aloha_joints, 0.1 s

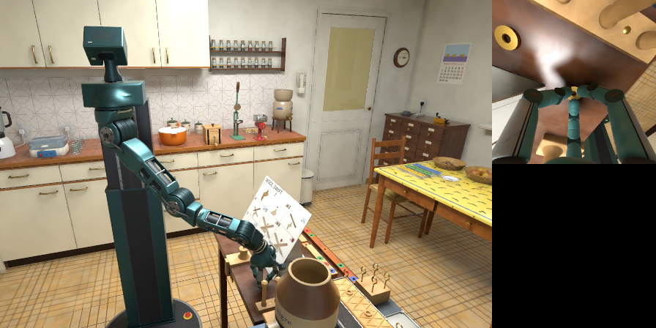R joints -57 39 43 28 -50 134, 354 485 798, 1 1 -100, 0 -100 -1, 13, tips 0 -13 149, 13 7 150, -15 8 150. Torso joints 709. Base. Camera 1219 206 1599, -91 22 -34, 23 97 0
[-0.988, 0.673, 0.759, 0.483, -0.869, 2.342, 0.09, 0.000, -0.013, 0.149, 0.013, 0.007, 0.150, -0.015, 0.008, 0.150, 0.709, 0.000, 0.000, 0.000]

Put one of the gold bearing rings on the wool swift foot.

[-0.988, 0.672, 0.755, 0.482, -0.872, 2.342, 0.00, 0.000, 0.003, 0.140, -0.010, -0.006, 0.134, 0.008, -0.005, 0.135, 0.708, 0.000, 0.000, 0.000]
